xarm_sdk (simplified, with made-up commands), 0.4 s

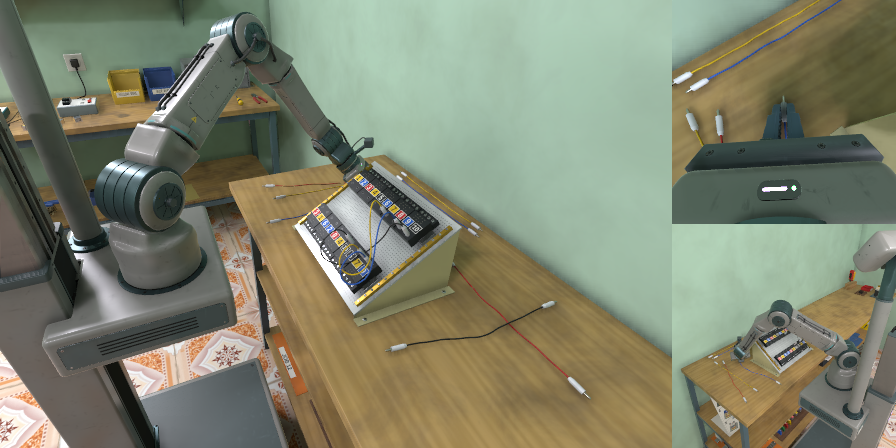R 660 184 16, 61 -36 -71, -50 -86 0, 8. Base. Camera 124 -675 564, 35 76 -55, 91 -41 1
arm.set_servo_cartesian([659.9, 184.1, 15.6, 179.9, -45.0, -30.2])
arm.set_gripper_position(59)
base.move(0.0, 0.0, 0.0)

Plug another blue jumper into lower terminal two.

arm.set_servo_cartesian([657.1, 186.5, 36.2, 179.9, -43.3, -29.2])
arm.set_gripper_position(2)
